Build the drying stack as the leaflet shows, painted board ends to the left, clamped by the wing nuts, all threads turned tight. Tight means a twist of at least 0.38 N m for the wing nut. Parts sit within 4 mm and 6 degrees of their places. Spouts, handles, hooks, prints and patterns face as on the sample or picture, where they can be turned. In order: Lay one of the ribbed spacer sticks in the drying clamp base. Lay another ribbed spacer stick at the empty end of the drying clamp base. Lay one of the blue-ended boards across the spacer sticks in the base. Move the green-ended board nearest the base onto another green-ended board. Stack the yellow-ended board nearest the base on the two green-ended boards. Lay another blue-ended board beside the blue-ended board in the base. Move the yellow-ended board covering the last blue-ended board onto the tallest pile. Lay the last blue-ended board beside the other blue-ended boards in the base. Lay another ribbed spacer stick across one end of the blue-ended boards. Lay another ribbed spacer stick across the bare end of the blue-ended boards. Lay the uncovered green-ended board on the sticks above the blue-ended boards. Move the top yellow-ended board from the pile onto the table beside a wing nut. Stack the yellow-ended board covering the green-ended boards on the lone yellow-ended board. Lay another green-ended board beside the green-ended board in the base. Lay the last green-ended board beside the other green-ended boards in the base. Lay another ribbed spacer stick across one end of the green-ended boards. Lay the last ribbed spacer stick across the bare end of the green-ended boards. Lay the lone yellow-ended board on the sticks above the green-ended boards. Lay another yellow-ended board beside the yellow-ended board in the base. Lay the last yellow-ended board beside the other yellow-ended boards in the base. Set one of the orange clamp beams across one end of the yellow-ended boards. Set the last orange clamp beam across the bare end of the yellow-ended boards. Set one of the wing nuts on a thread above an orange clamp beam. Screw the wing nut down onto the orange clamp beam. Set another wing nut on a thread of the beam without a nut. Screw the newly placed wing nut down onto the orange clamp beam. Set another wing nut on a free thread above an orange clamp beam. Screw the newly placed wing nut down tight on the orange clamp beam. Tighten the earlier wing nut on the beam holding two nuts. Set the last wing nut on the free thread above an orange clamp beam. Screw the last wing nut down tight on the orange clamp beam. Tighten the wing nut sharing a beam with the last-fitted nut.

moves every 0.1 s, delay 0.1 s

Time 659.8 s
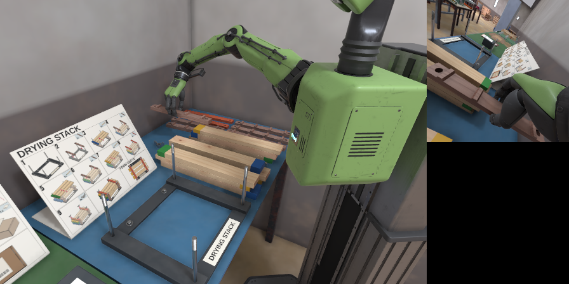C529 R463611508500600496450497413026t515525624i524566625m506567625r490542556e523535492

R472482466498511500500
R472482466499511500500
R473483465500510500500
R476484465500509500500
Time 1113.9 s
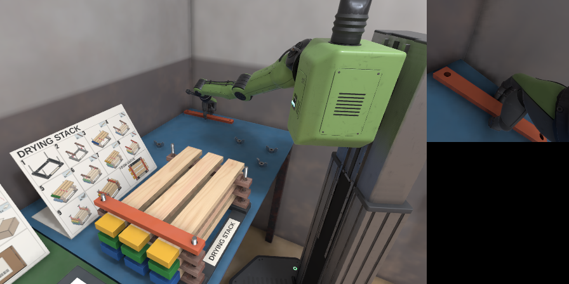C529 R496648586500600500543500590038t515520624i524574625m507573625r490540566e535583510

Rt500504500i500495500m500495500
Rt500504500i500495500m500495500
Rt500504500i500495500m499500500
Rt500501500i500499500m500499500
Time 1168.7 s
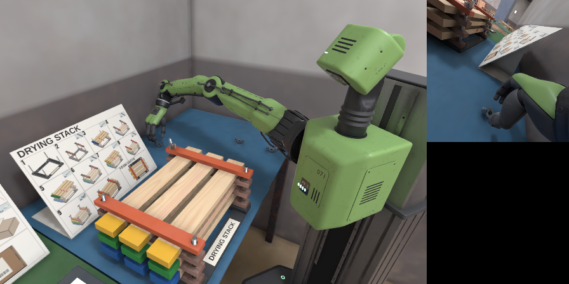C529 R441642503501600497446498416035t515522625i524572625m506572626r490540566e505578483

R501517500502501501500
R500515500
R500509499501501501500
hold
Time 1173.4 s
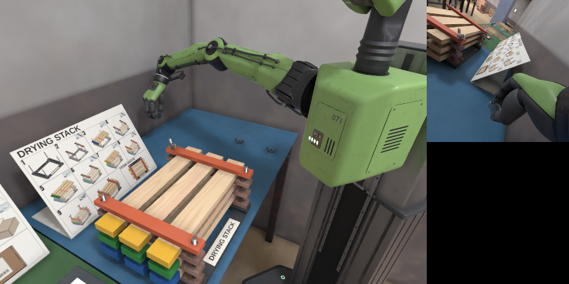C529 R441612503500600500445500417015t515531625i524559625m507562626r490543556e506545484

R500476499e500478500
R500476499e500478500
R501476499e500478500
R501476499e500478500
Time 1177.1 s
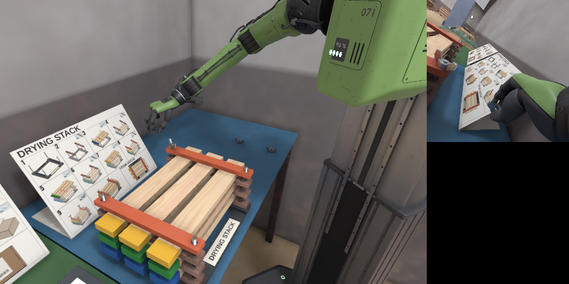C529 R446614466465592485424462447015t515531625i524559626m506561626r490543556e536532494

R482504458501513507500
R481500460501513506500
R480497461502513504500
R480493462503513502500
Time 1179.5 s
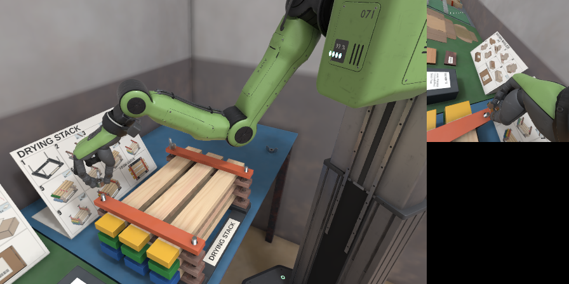C529 R433598372499600500403499475015t515530625i523559626m506561625r490543556e517578408

hold
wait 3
Rt499512497
hold
hold
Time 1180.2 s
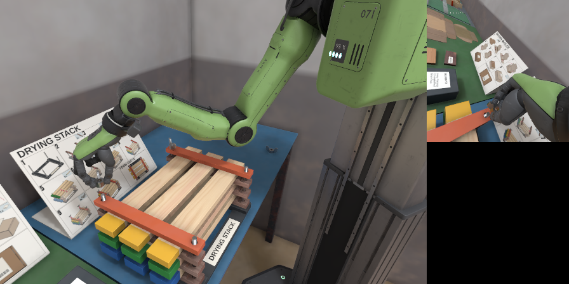C529 R433598372499600500403499475015t515530625i523559626m506561625r490543556e517578409

R500507500499502499500
R500515499498503498500
R501517499
R501513500499501499500
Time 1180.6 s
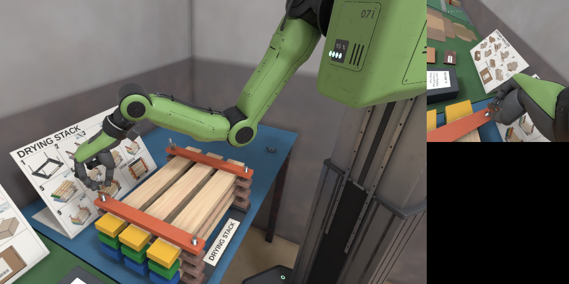C529 R433602372501600499403500478015t513530625i523558626m506561626r490543556e518579409

R500507500t502513497
hold
R500500500
hold
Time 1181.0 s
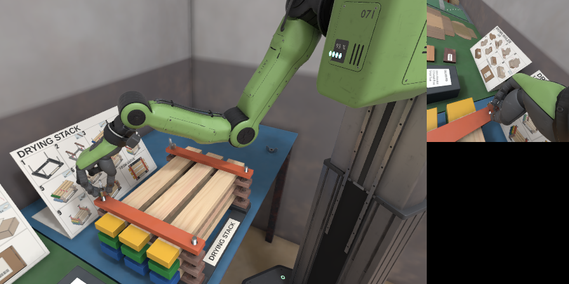C529 R433605372502600498402501479015t514530625i523558626m506561626r490543556e519579409

hold
R500500500499501500500
R500501500
R500502500500501499500
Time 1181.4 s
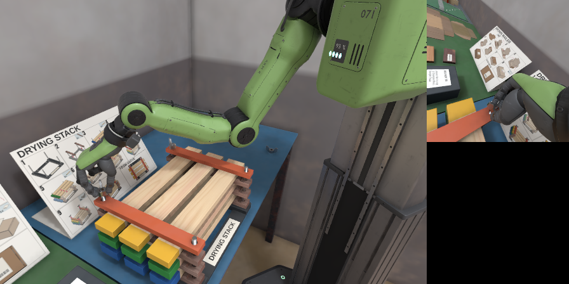C529 R433605372501600497402501480015t514530625i523559626m506561626r490543556e519579409

R500503500
R500502499
R501503499
R501503500
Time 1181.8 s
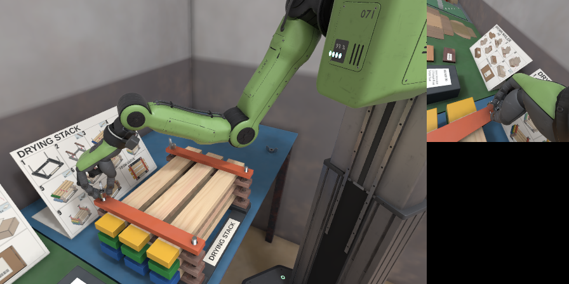C529 R433606372502600497402502480015t514530625i523559626m506561626r490543556e519579409

R500503500
R500503500
R500502500
R500502500
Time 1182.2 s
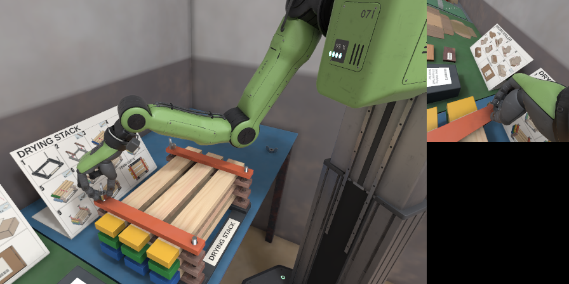C529 R433608372502600497402502480015t514530625i523559626m506561626r490543556e519579409

R500502500
hold
R500501500500500500500
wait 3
Rt501506499i500497499m500497499
Rt500501500i500499500m500499500
Rt500499500i500502500m500502500
Rt500498500i499503500m500503500
Rt500496500i499504500m500504500
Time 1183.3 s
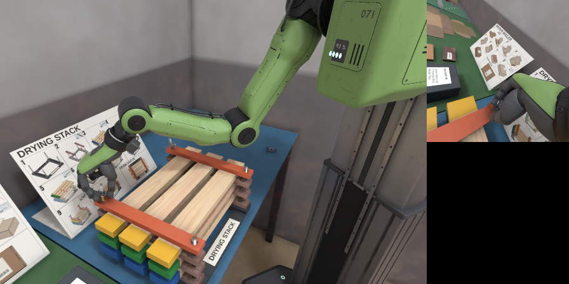C529 R433609372502600497402502480017t514529626i523559626m506562626r490543556e519579409

Rt500493499i500510500m500507500r500499502
Rt501488499i501516500m500515500r500498506
Rt501486499i501518500m500516500r500497507
Rt501490500m500511500r500498506
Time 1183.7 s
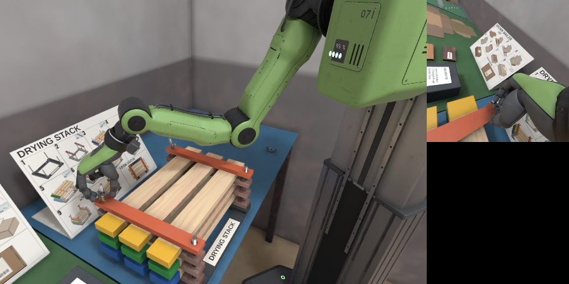C529 R433609372503600497402502480034t514521625i523570626m506570626r490542558e520579409

Rt500495500r500499504
Rt500499500r500500503
Ri500500499
hold
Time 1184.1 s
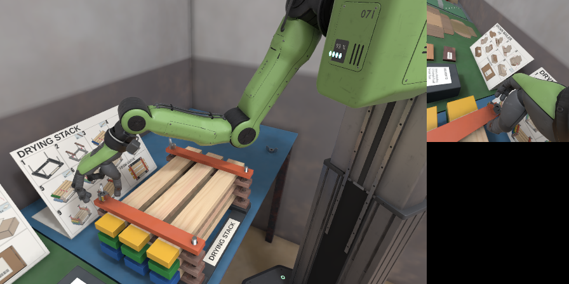C529 R433609372502600497402502480055t515512625i524581625m506581626r490540566e519579409

hold
R496500491501496502500
R491499483501492502500
R488499479501493501500
R486500481500495501500
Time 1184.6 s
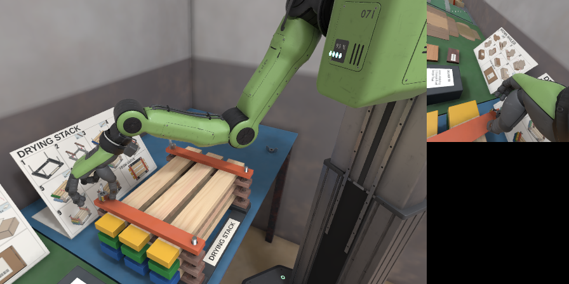C529 R430609367501600498404500473055t515512625i524581625m506581626r490540566e518578406

R480500488500498501500
R474500498500502500500
R474500513500506500500t500504500
R482500526501508501500
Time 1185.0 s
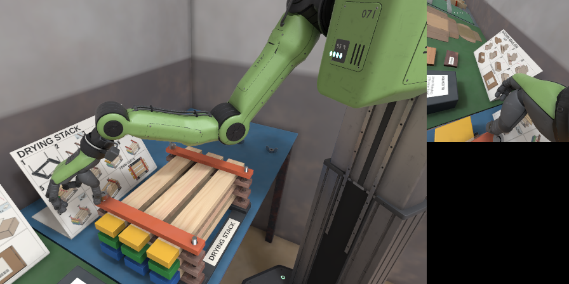C529 R421609364501600499404500473057t516509625i524581625m506581626r490540566e511573402

R497500532501507501500t499505499
R511500530501506501500
R524502519t497501499
R531502506500499500500t496498500
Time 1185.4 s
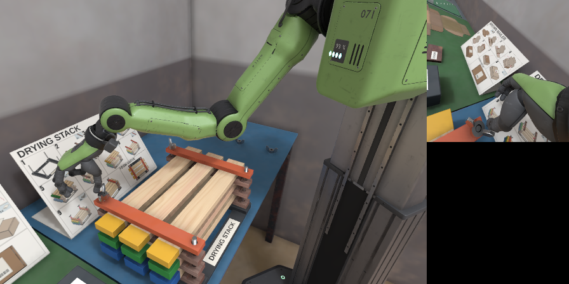C529 R421608376499600500401499483050t517516624i524582625m506581626r490540566e510574409

R529503488500495499500t497496500
R522502475499492499500
R507500468499491499500t501497501
R493500469499493499500t502497501
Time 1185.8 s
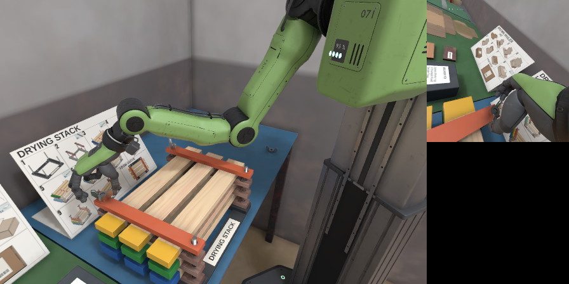C529 R431609371500600499403500475053t512514624i524581625m506581626r490540566e519579409

R479500478t503498501
R472501491500501500500t504501500
R471500508500504501500t504503500
R477500522501507501500t502505500
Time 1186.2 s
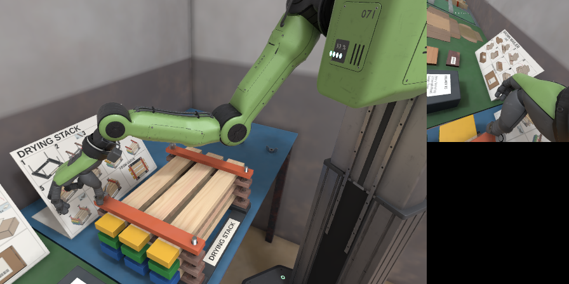C529 R422609363501600499404500472058t515508625i524582625m506581626r490540566e512574402

R491500530501508501500
R505500532501507501500t498505500
R519501525501504501500t496503500
R528502513
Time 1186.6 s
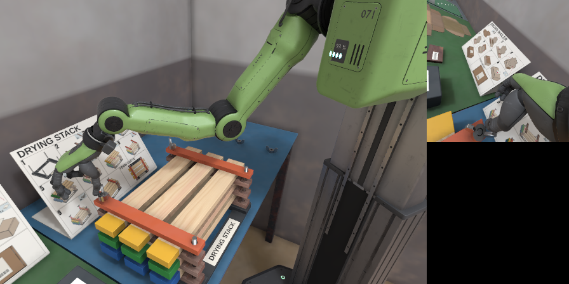C529 R420609375499600500402499482052t519514625i524582625m506581626r490540566e510573408

R531502495500496499500t496499500
R527502480499493499500t498497500
R513501470499492499500
R499500467499492499500t501497500
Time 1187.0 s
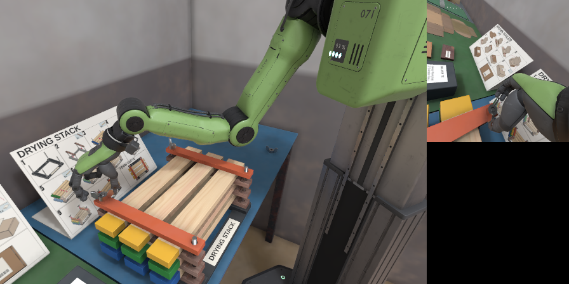C529 R431609372500600499403500476052t512515624i524582625m506581626r490540566e519579410

R484500473499495500500t502497500
R474500485t503499500
R470500502500503500500t503501500
R473500517501506501500t503503499
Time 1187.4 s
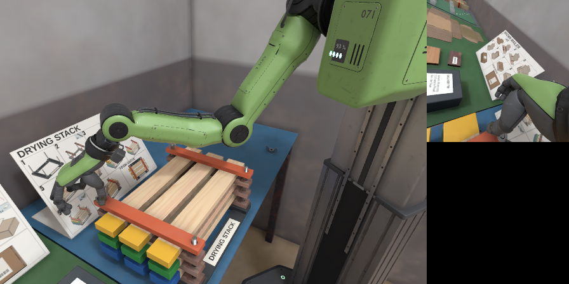C529 R424609363501600499404500471058t514508624i524582625m506581626r490540566e513575402

R485500528501508501500t501505499
R499500532501508501500
R514500528501506500500t497503500
R525501519t495502500
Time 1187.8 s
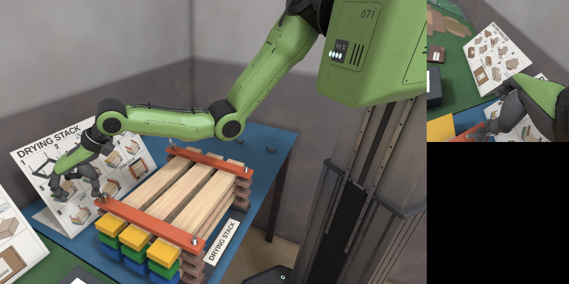C529 R419609373500600500402500480054t519512624i524582625m506581626r490540566e509573407

R531503503500498500500
R530503487499494500500t497498501
R520502473499492499500t498497501
R506501467499491499500t500497501
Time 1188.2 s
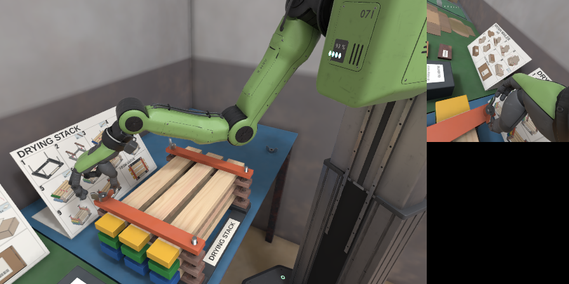C529 R431610374500600499403500478052t513515624i524582625m506581626r490540566e518579411

R490500470499493500500t502497500
R478500479t504498500
R473500494500501500500t504501500
R475500508500504500500t503503500
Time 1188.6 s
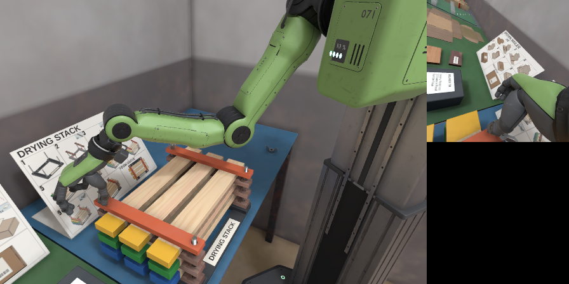C529 R425610363500600498405500470058t514508624i524582625m506581626r490540566e515576402

R482500517500506500500t501504500
R490498518500505501500t500505500
R498492510t499505500
R505484501t498504500
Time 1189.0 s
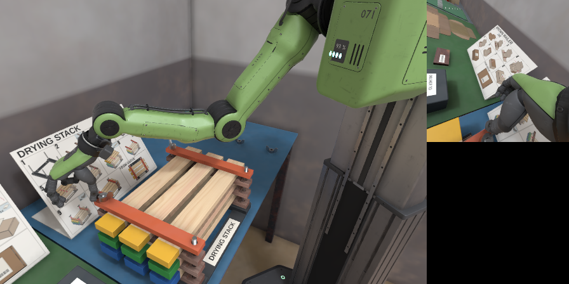C529 R419609369500600499403500477055t518512625i524582625m506581626r490540566e509572404

R513478501t497502500
R519476504t498500500
R514484505t499498500
R506494502
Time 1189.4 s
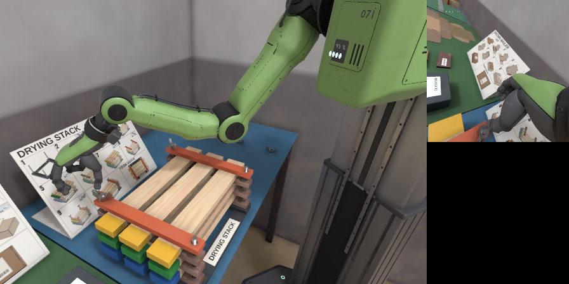C529 R423601370499600499403499477052t515514625i524582625m506581626r490540566e511574406

R500500500500500499500
R499501499
R500500500t500504500i500496501m500495500
R500497503500501500500t500505500i500495501
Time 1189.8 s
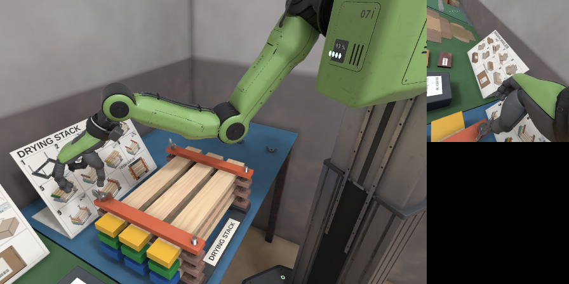C529 R425600370500600499403500477054t515513625i524581625m506581626r490540566e512574406

R500495510500504499500i500495500m500494500
R499497522500509498500t500504500i500494500m500494500
R500500533499514497500t500504500i500495500
R501502539499517497500t500504500
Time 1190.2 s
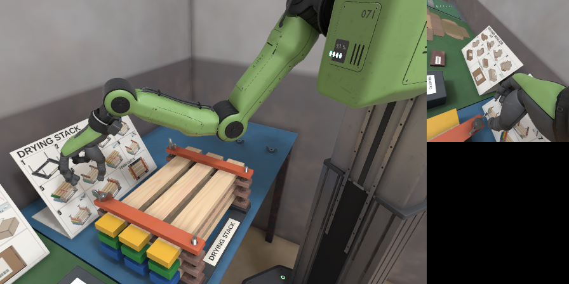C529 R425599377502600499401502486041t515518625i524574626m506573626r490540566e511574409

R502502540499518498500t500503499i500498499m500497499
R502502539499518499500t500508499i500495499m500496499r500500498
R503503537499518499500t500501500i500500499m500501500r500500501
R504502536498518499500i500501500m500502500r500500501
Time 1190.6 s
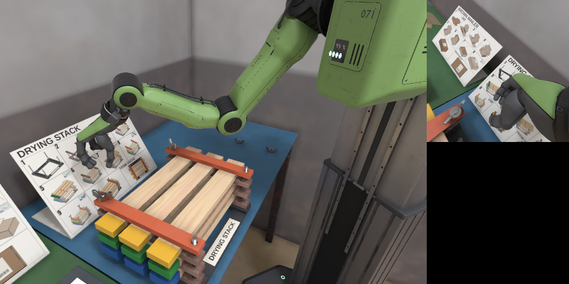C529 R426600393504600496401504513030t515524624i524570625m506569625r490540565e512575420

R505502535498518500500
R505500534498518500500
R506501534498518500500
R507500532498518501500
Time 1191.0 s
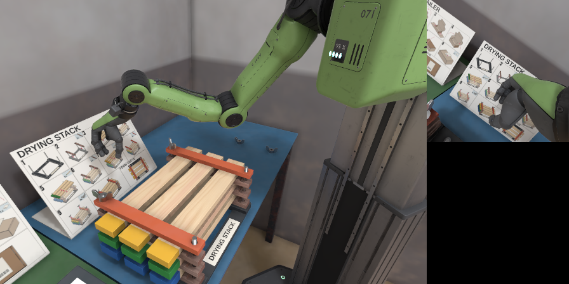C529 R428600408502600492408505539034t515522624i524571625m506572625r490540566e514575431

R508501531498518502500
R509500530498517502500
R510500528498517502500
R512501527498518503500
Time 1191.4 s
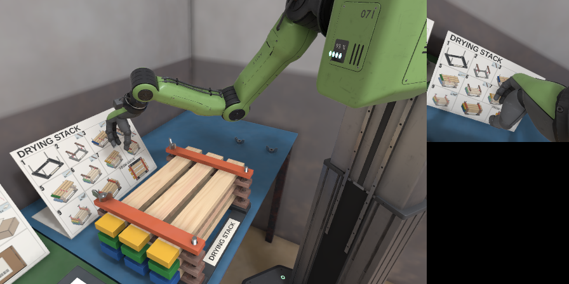C529 R432600421497599489422504562034t515522624i524571625m506572625r490540566e517574441

R513501527498518503500
R513501526498518503500
R514501525498517504500
R516501525499517504500
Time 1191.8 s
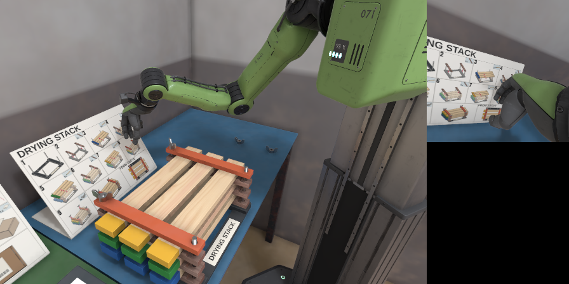C529 R437601430489599488438503579034t515522624i524571625m506572625r490540566e521573450

R517502525499518504500
R519503524499518504500
R520503523500518504500
R521503523500518504500
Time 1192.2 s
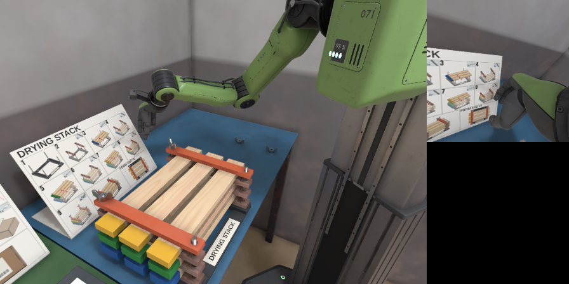C529 R445602442479597491464501593034t515522624i524571625m506572625r490540566e527571459

R522503523501517504500
R524503523501517504500
R525504523501518504500
R526505524502518504500
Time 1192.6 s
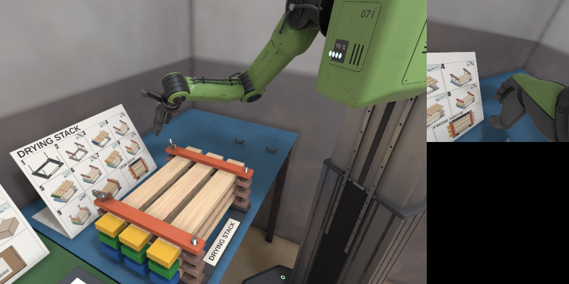C529 R455603452471596499490498599034t515522624i524571625m506572625r490540566e532568466

R527507523503517503500
R524509520503516501500
R520511516502514499500
R513511509501509498500
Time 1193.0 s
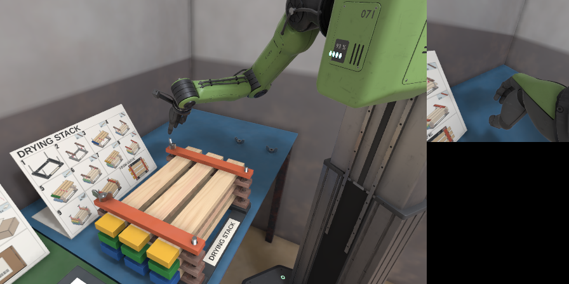C529 R465607462469594510515494599034t515522624i524571625m506572625r490540566e538566471

R506509504500505497500
R502504501
R500501500
hold
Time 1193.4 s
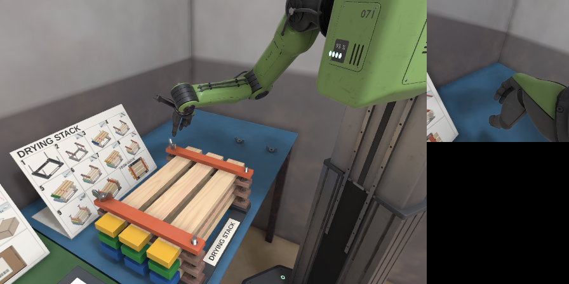C529 R468610463472595513521493597034t515522624i524571625m506572625r490540566e539567470

hold
B500500499
B498500492
B496500479
B493500464
B490500450
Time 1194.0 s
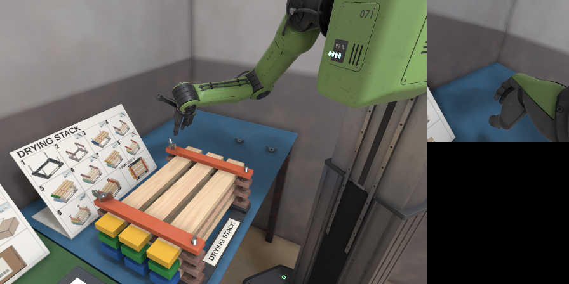C529 R470610467473595514524493597034t515522624i524571625m506572625r490540566e542567472

R502500501 B488501440
R502500501 B487501432
B486501429
R501499500500501500500 B486501429
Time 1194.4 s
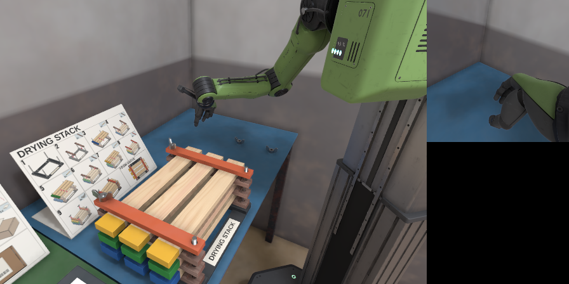C529 R488610485475595517538493592034t515522624i524571625m506572625r490540566e563567481

B486501432
B487501437
B489501446
B492500458
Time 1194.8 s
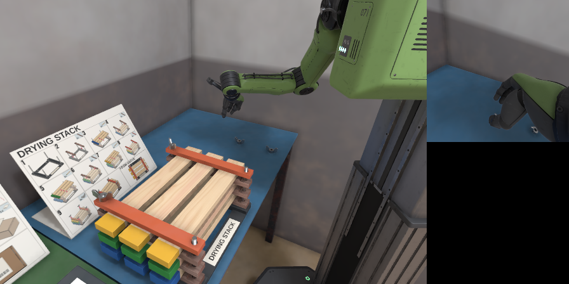C529 R521610508480595523559493581034t515522624i524571625m506572625r490540566e589567486

R498500499 B495500472
R498500499500499500500 B498500487
R498500499
hold
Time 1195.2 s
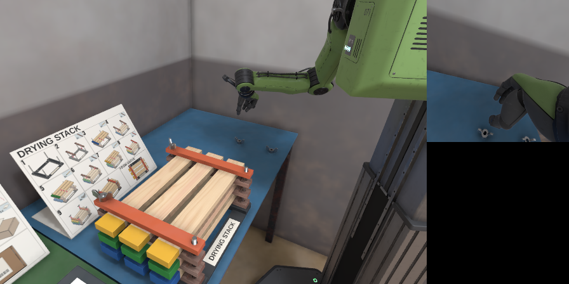C529 R535610515481595525565493575034t515522624i524571625m506572625r490540566e600567487

R499499500
hold
hold
hold
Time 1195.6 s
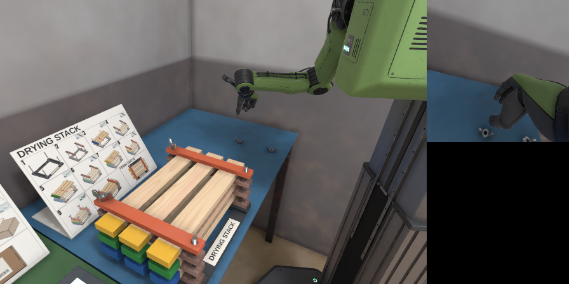C529 R534610515481595525565493576034t515522624i524571625m506572625r490540566e600567487

R499510503498502497500
R499521505495505493500
R498532505492506491500
R497539504491507491500
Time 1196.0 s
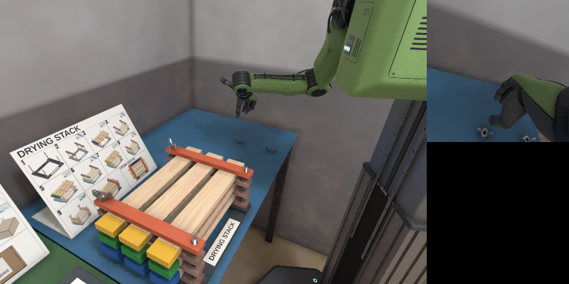C529 R534614516487597522567493574034t515522624i524571625m506572625r490540566e597569485

R498543501490507492500
R499544498490506494500
R500542496492505496500
R501537496494504498500
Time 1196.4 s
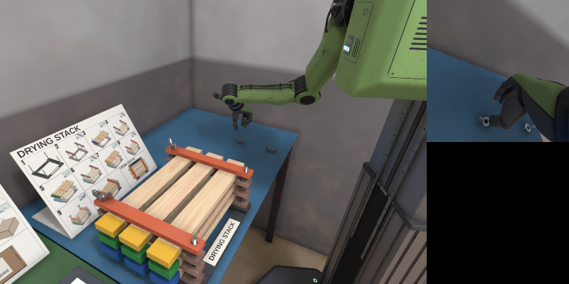C529 R534632516500600508574495568034t515522624i524571625m506572625r490540566e586574478

R501527498497502500500
R500518500498501501500
R500515500
R500513500499500501500
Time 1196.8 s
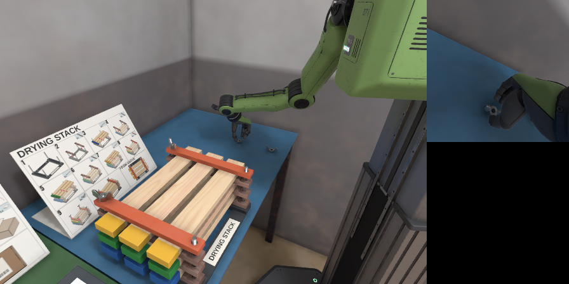C529 R534644515501600501576498565034t515522624i524571625m506572625r490540566e581576474

R500507500500500501500
R500502499
hold
hold
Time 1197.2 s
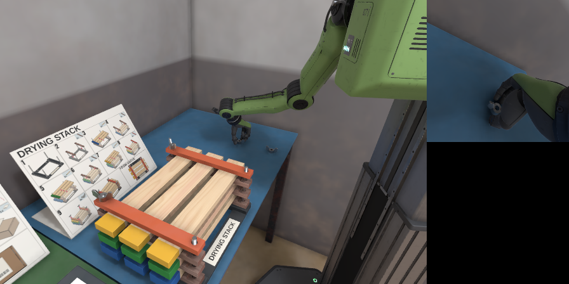C529 R534649515500600500576500565034t515522624i524571625m506572625r490540566e580577473

hold
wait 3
Rt500505500i500496500m500496500
hold
Rt500505500m500496500
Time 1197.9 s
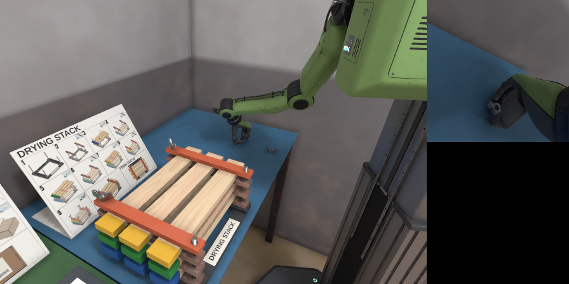C529 R534649515500600500576500565033t515523624i524571625m506571625r490540566e581577473

Rt500504500i500496500m500496500
Rt500504500m500496500
Rt500504500i500496500m500496500
Rt500504500i500496500m500496500
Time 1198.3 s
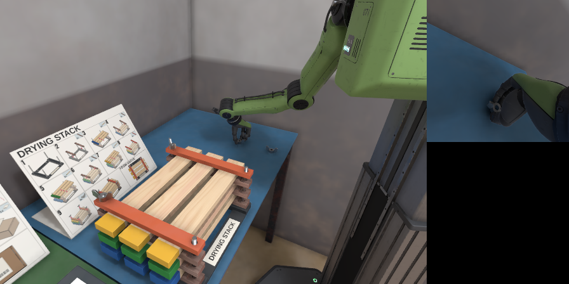C529 R534649515500600500576500565020t515530624i524565625m506565625r490540566e581577473

Rt500504500i500496500m500496500
Rt500499500i500496500m500501500
Rt500502499i499500500m500499499
Rt500507498i500499500m500497499r500500499
